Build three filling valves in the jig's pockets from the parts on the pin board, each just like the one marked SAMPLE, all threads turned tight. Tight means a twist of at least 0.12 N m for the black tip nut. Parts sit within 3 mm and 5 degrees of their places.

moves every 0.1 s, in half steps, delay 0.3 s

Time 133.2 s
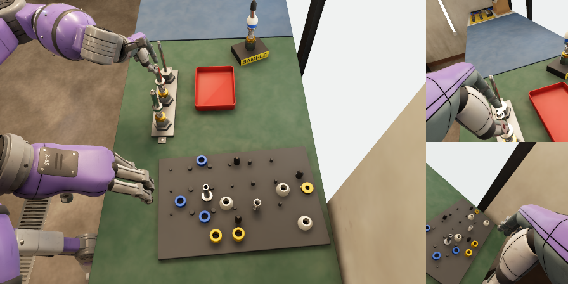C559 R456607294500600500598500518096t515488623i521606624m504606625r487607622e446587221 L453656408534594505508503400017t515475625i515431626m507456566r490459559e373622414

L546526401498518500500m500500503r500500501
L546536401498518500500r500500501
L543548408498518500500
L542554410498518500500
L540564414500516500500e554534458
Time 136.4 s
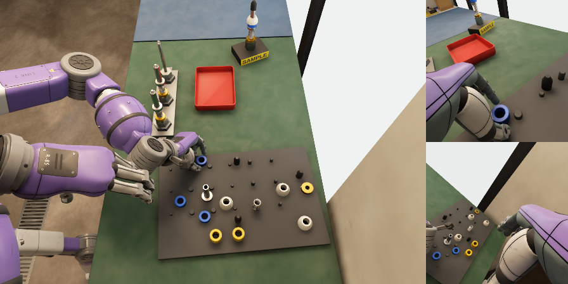C559 R456607294500600500598500518096t515488623i521606624m504606625r487607622e446587221 L484695352533594492475500403021t515478625i515427626m506456574r490460566e411645387

Lt500497499i500504499
Lt500493498i500507498m500500498r500500498
Lt500492498i501508498m500500497r500500497
L500498500t500491498i501509498m500500497
L500494500m500500497r500500497
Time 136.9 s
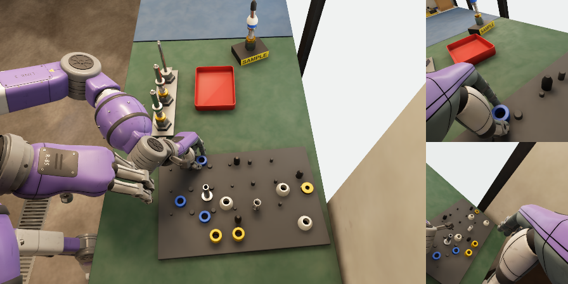C559 R456607294500600500598500518096t515488623i521606624m504606625r487607622e446587221 L484695352533594492475500403014t515474625i515433626m506456574r490460566e411645387

L498480502t501491498m500500497r500500497
L497466505m500500497
L486448513m500500497r500500497
L475434520
L465420532500498500500m500500497r500499498e478462538
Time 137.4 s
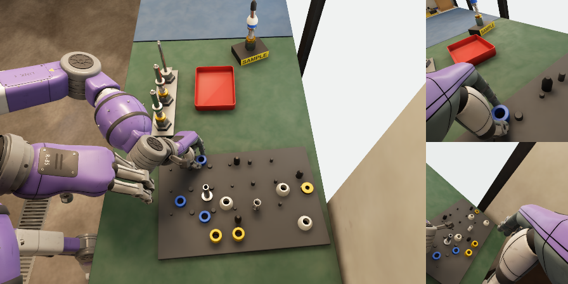C559 R456607294500600500598500518096t515488623i521606624m504606625r487607622e446587221 L483693352533594492475500403013t515473625i515434626m506456570r490460561e411644387

L460414537500496500500e473456543
L454414542e467456544
L449416547500496502500m500499499r500499499e461458543
L444420552e453450545
L440428555500496500500e443442546
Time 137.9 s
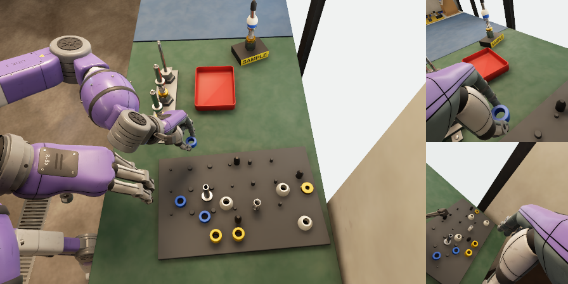C559 R456607294500600500598500518096t515488623i521606624m504606625r487607622e446587221 L477675358534594492476500403013t515473624i515434626m506456565r490459558e406636395

L435440560500494500500e431452546
L430452565e418464542
L431470562498496502500e409474540
L435482560500496502500
L453492545500496500500
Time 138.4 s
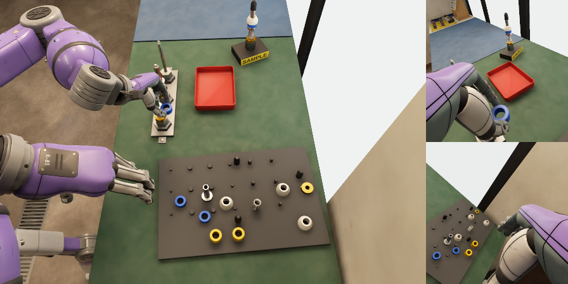C559 R456607294500600500598500518096t515488623i521606624m504606625r487607622e446587221 L462656372534594493479501402014t515473624i515434626m506455564r490458557e392623407

L469500530
L483502517
L491502510500498502500
hold
hold
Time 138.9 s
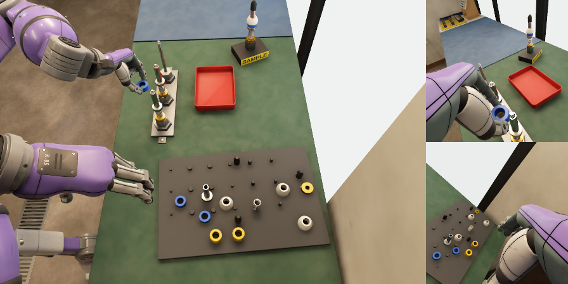C559 R456607294500600500598500518096t515488623i521606624m504606625r487607622e446587221 L447651385534594494482500402014t515473624i515434626m506455564r490458557e372618414

L500500500
hold
L500500500
L508500499
L515500495
L523502494
L528502495
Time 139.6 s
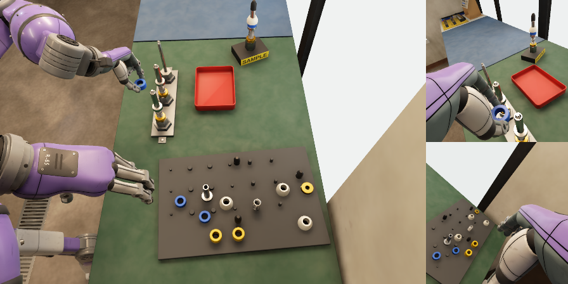C559 R456607294500600500598500518096t515488623i521606624m504606625r487607622e446587221 L446651387533594494483500401014t515473624i515434626m506455564r490458557e371618414

L526504496
L518504497
L508512499
L502518500
L500522500
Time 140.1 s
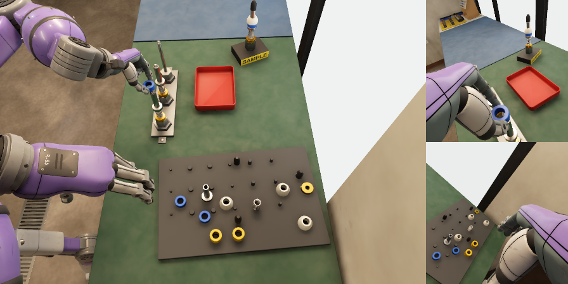C559 R456607294500600500598500518096t515488623i521606624m504606625r487607622e446587221 L452652385533594494483500401014t515473624i515434626m506455564r490458557e377620413

L500524500
L500532498
L500542500
L500552500
L500556500
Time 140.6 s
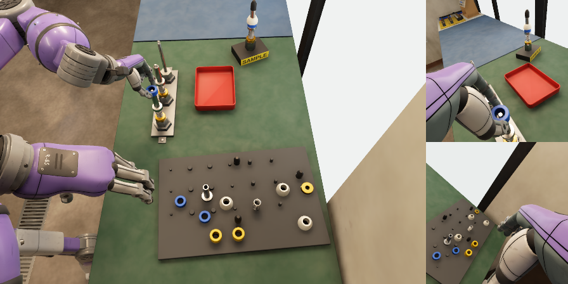C559 R456607294500600500598500518096t515488623i521606624m504606625r487607622e446587221 L453657385533594494483500401014t515473624i515434626m506455564r490458557e377621413

L500548500
L500534500
L500514500
hold
hold
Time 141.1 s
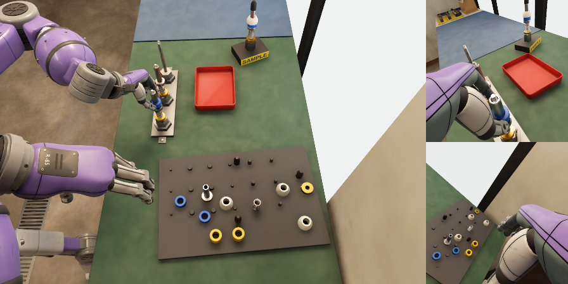C559 R456607294500600500598500518096t515488623i521606624m504606625r487607622e446587221 L453670385533594494483500401014t515473624i515434626m506455564r490458557e376626412

Lt500494499i501507499
Lt500498500i500502500
Lt500501500i500499500
L500496500t500501500
L500480500t500502500i500498500e500486502
L500460500t500502500i500498500
L500438500t500505500i500494500m500500502r500500501
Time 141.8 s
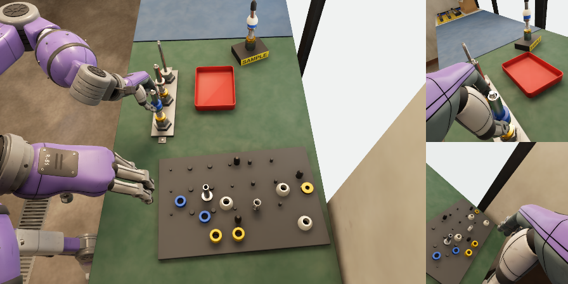C559 R456607294500600500598500518096t515488623i521606624m504606625r487607622e446587221 L453671385533594494483500401015t515474625i515433626m506455564r490458557e376626412

L501428496500502500500t500506499i500494499m500501505r500501505
L503436483500508500500m500501507
L509450468500516500500t500502500m500501507r500501506
L514472449500524500500r500501504
L519488434500532500500m500500503
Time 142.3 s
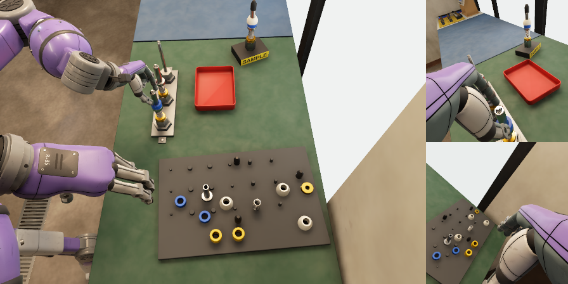C559 R456607294500600500598500518096t515488623i521606624m504606625r487607622e446587221 L453659385534594494483500401023t515479625i515427626m506456566r490458559e377622413

L520506426500536500500r500500502e534504488
L522520423500538500500e533506488
L522534423500538500500
L521544421498538500500
L521556419498538500500
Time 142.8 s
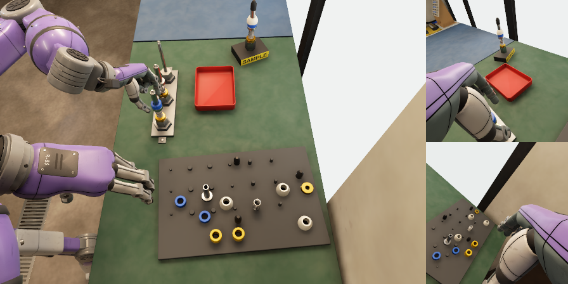C559 R456607294500600500598500518096t515488623i521606624m504606625r487607622e446587221 L456653371531594487460500408025t515481625i515425625m506457574r490460565e384621411

L523564419500538498500
L521570421500538498500
L522572423500538500500e529534477
L522570425498536500500e528532475
L520568426498534498500e528534473
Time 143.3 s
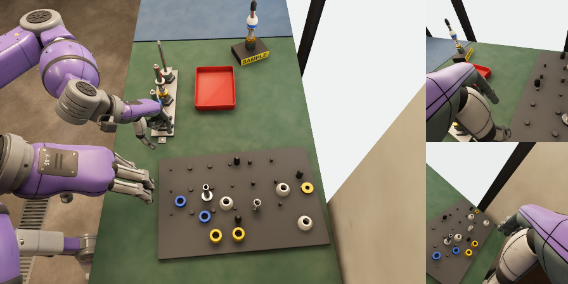C559 R456607294500600500598500518096t515488623i521606624m504606625r487607622e446587221 L462665350525594477432500427025t515481625i515425625m506457574r490460566e393628406

L516552438500528498500
L513534457500520500500
L508516474500512500500
L504510487500506500500
hold
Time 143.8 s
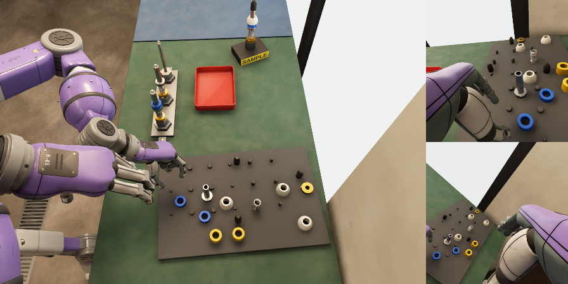C559 R456607294500600500598500518096t515488623i521606624m504606625r487607622e446587221 L467683330516594470412500452025t515481625i515425625m506457574r490460566e401637399

L500500500
hold
hold
L508512488
L515526479
L512536478500502500500
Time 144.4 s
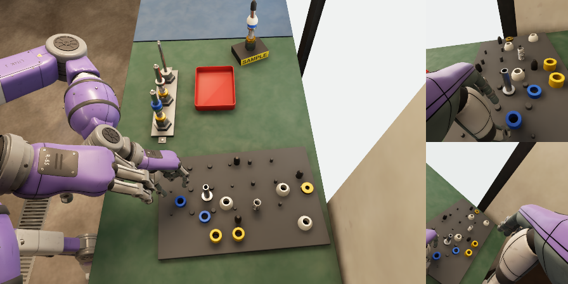C559 R456607294500600500598500518096t515488623i521606624m504606625r487607622e446587221 L468685326515594469410500457025t515481625i515425625m506457574r490460566e402639397

L508538486
L503534491
L502526498
L500514500e500500498
hold
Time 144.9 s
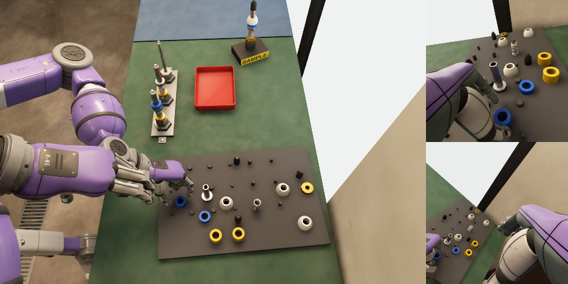C559 R456607294500600500598500518096t515488623i521606624m504606625r487607622e446587221 L470693322514594469409500458025t515481625i515425625m506457574r490460566e404643394

hold
hold
L500500500t500497500i500502500
Lt500494500i500504500
Li500504500
Lt500495500i500504500
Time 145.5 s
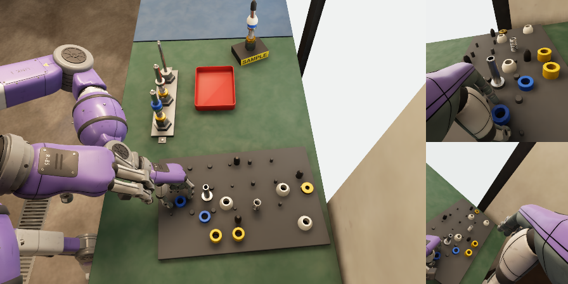C559 R456607294500600500598500518096t515488623i521606624m504606625r487607622e446587221 L470695322514594469409500458025t515481625i515425625m506457574r490460566e404644393

Lt500495500i500504500
Lt500495500i500504500
Lt500495500i500504500
Lt500498499i500502499
Lt501494498i501506498m500500498r500500498
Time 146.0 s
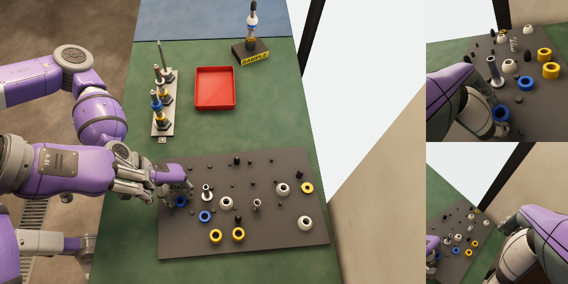C559 R456607294500600500598500518096t515488623i521606624m504606625r487607622e446587221 L470695322514594469409500458016t515474625i515430625m506457574r490460566e404644393

Lt501493498i501507498m500500497r500500497
Lm500500497
L500498500m500500497r500500497
L500492502m500500497r500500497
L497478509500496500500m500500497
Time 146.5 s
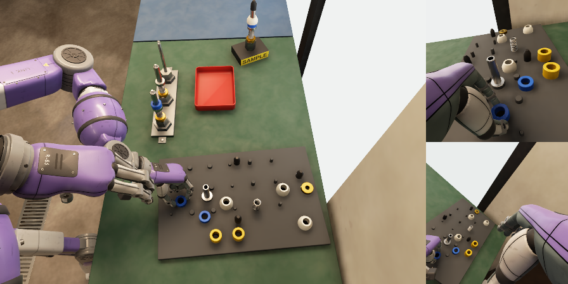C559 R456607294500600500598500518096t515488623i521606624m504606625r487607622e446587221 L470695322514594469409500458013t515472624i515432625m507456572r490460564e404644393

L493462519500490500500m500500497r500500497
L487444543500482500500
L480432564500474500500m500500497r500499498
L477430579500468500500e468456540
L474432584500466500500e464454539
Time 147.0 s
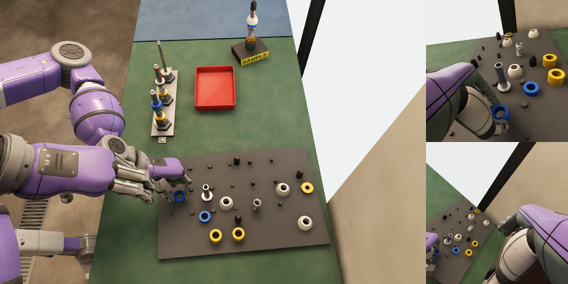C559 R456607294500600500598500518096t515488623i521606624m504606625r487607622e446587221 L469689325516594470412500453013t515472624i515432625m507456567r490459560e404642394

L473430590500462500500m500499499r500499499e460456537
L473434590500462502500e457460536
L473438590500462502500
L473438592500462502500
L471442594500462500500
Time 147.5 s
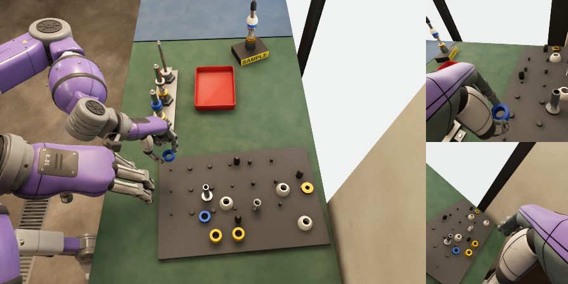C559 R456607294500600500598500518096t515488623i521606624m504606625r487607622e446587221 L463671347525594476430500429013t515472624i515432625m507456564r490458558e395632404

L472446596500460500500
L473450594500460502500
L473456594500460502500
L473466594502460500500e456474514
L472476596502460500500
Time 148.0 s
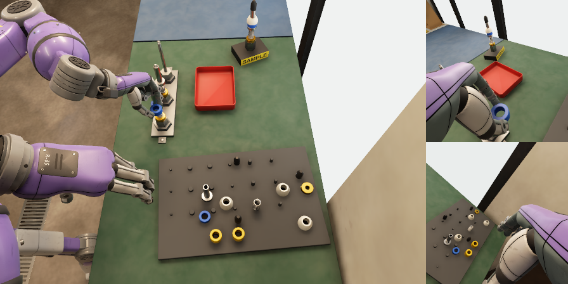C559 R456607294500600500598500518096t515488623i521606624m504606625r487607622e446587221 L456655372532594485459500409013t515472624i515432625m507455564r490458558e382623411

L471492594500462502500
L473504592500462502500
L478510575502468500500
L485512555502476500500
L492510534500486500500
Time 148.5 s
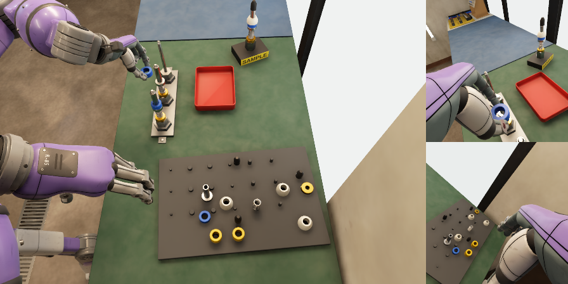C559 R456607294500600500598500518096t515488623i521606624m504606625r487607622e446587221 L449649397534594497493499400013t515472624i515432625m507455564r490458558e371618414

L495506517500492500500
hold
L500500500
hold
hold
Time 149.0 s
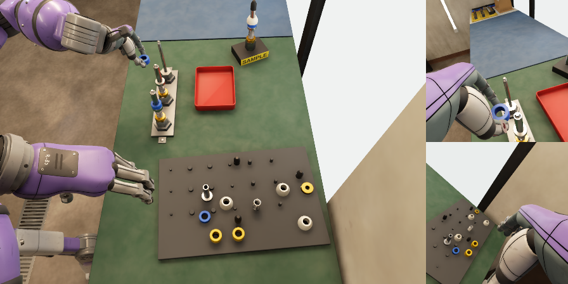C559 R456607294500600500598500518096t515488623i521606624m504606625r487607622e446587221 L446651408534594503509500400013t515472624i515432625m507455564r490458558e365617415

L508500501
L518500499
L526502500
L529502501
L522502500
L516504499
L508512501
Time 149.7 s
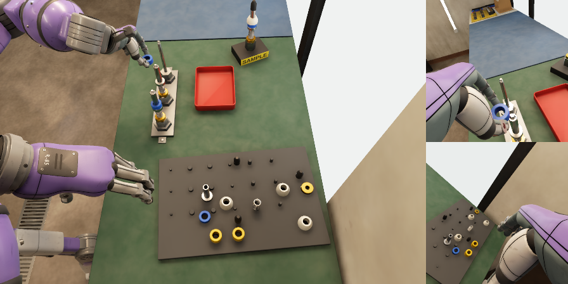C559 R456607294500600500598500518096t515488623i521606624m504606625r487607622e446587221 L449651408534594503509500400013t515472624i515432625m507455564r490458558e369618415

L504520501
L500522500
L500522500
L500532500
L500542500
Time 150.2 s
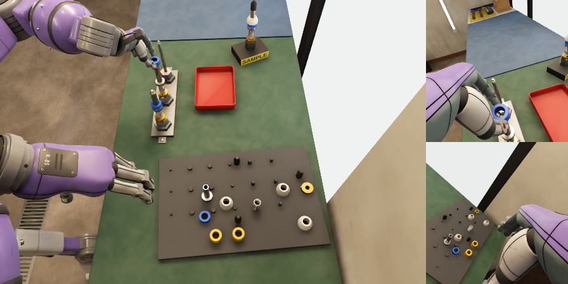C559 R456607294500600500598500518096t515488623i521606624m504606625r487607622e446587221 L453654408534594503509500400013t515472624i515432625m507455564r490458558e372620414

L500552500
L498558500e496506501
L500548500
L500530500
L500516500
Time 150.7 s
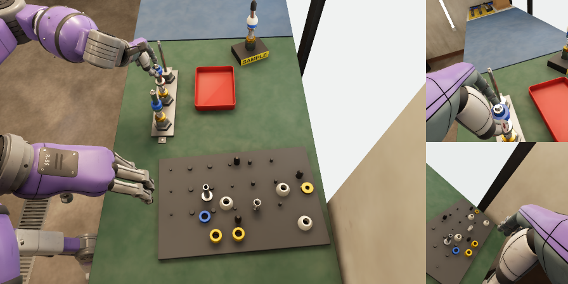C559 R456607294500600500598500518096t515488623i521606624m504606625r487607622e446587221 L453663408534594503509500400013t515472624i515432625m507455564r490458558e371622414

Lt500494498i501506499
hold
hold
Lt500497500i500503500
Lt500500501i499500500
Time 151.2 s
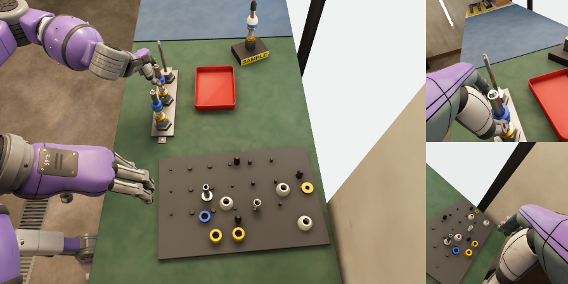C559 R456607294500600500598500518096t515488623i521606624m504606625r487607622e446587221 L453671408534594503509500400013t515471624i515431625m507455564r490458558e371623414

L500498500t500501500i500499500
L500494500t500501500i500498500
L500480500t500502500i500498500
L500460500t500503500i500497500
L500436500t500507500i500496500m500501504r500501503
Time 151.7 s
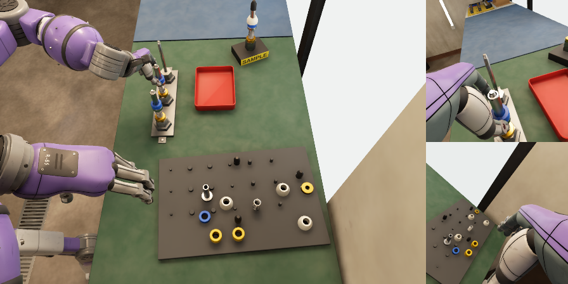C559 R456607294500600500598500518096t515488623i521606624m504606625r487607622e446587221 L453671408534594503509500400015t515473625i515430625m507455564r490458558e371623414

L500420498i500498500m500500506r500501505
L500430500t500505500i500499500m500500506r500501506
L500448500m500500506r500501505
L500474500
Lr500501502
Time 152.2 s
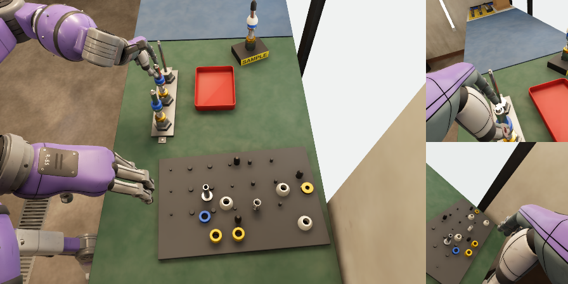C559 R456607294500600500598500518096t515488623i521606624m504606625r487607622e446587221 L453658408534594503509500400023t515479624i515426625m507456568r490459560e371620414

Lr500500501
L500500500
B500500499
Lm500500501 B500500489
B500500472
B500500454
